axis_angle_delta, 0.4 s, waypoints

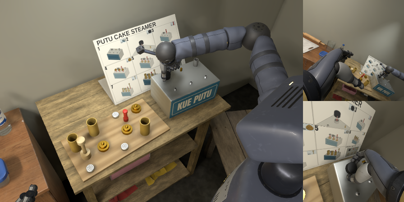R 544 -370 141, -1 0 -100, 33 -95 0, 44, tips 16 17 124, 24 76 126, 6 76 125, -10 41 60, -22 39 54. L 349 292 401, 22 -92 -32, -97 -18 -16, 96, tips 15 12 123, 21 -106 124, 4 -106 125, -13 -107 122, -28 -104 102. Camera 133 315 859, 38 -54 -75, -80 -59 2

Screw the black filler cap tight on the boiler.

right position: 0.0 0.0 0.1; rotation: 0.01 0.00 1.00 47.0; gripper: 4.4; thumb: 0.0 0.0 0.0; index: -0.1 0.0 0.0; middle: 0.0 0.0 0.0; ring: 0.0 -0.1 0.6; little: 0.0 0.0 0.4
left position: 0.0 0.0 0.0; rotation: 0.16 0.21 0.96 0.1
